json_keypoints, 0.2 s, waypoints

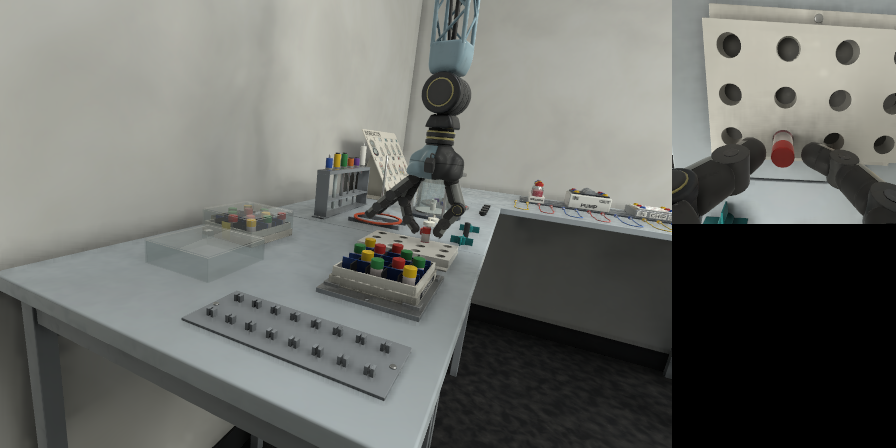R 512 -207 57, 0 0 -100, 100 1 0, 29, tips 0 -27 176, 30 125 157, 0 25 178, -30 125 157. Camera 352 608 235, 41 -88 -23, -89 -44 9
{"arm": {"points": [512.3, -206.8, 177.4, 487.7, -206.8, 57.5, 536.5, -206.3, 57.4], "thumb": [0.0, -27.3, 176.0], "index": [30.3, 124.8, 156.8], "middle": [0.0, 24.9, 178.0], "ring": [-30.3, 125.1, 156.7]}}

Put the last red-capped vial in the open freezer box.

{"arm": {"points": [512.1, -206.6, 177.4, 492.8, -206.5, 57.5, 530.9, -206.1, 57.4], "thumb": [0.0, -21.3, 175.0], "index": [30.3, 125.8, 155.8], "middle": [0.0, 19.9, 176.0], "ring": [-30.3, 127.1, 154.7]}}
